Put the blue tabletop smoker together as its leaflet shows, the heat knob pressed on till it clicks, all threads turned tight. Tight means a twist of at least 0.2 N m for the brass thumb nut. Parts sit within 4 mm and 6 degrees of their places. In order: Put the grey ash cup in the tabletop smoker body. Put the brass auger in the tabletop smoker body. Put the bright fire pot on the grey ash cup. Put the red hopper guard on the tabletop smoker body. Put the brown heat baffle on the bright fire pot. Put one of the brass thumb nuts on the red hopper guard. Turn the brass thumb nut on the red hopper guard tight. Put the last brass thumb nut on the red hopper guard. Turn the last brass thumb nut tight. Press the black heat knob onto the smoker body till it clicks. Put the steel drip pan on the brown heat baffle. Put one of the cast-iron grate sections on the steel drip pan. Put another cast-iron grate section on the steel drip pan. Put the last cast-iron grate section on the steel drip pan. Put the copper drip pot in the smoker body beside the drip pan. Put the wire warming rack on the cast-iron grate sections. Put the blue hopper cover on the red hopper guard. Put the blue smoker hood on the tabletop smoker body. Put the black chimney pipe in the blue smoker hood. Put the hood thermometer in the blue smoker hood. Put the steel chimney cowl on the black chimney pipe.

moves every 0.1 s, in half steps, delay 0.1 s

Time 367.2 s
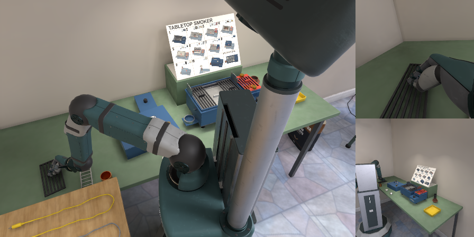C543 R342731403432565466454498589000t512541623i522540622m506555626e424618386

hold
R500498500500500500500
hold
hold
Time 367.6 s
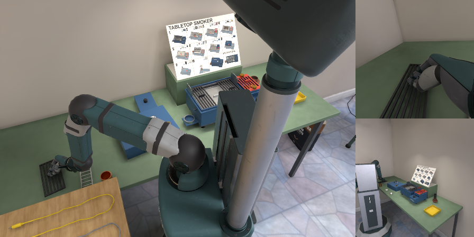C543 R342731403432565467454498589000t512541623i522540622m506555626e424618386

Rt508528485i497492495
Rt509528485
R500500500t504514494i500497498m499487493
Rt498499499i502501500m500499500
Rt498496499i503504501m500502500
R499500498t498495500i503505502m500504500
Rt501490501i503515502m500508499
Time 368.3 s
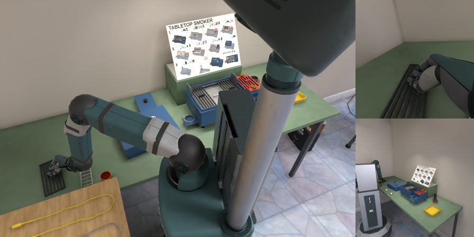C543 R342731404432565467455498589000t510538622i523541622m506556627e424618386

Rt503492502i502514502
Rt503496501i501514502m500503499
Rt503500501i501509502
Ri499506502m500498500
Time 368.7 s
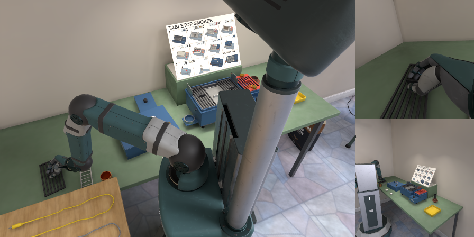C543 R342731403432565467454498589015t512530624i526556624m506564626e424618386

Ri499503501
Rt501501500i498501500
Rt502501501
hold
R500496500498500499500t501501500
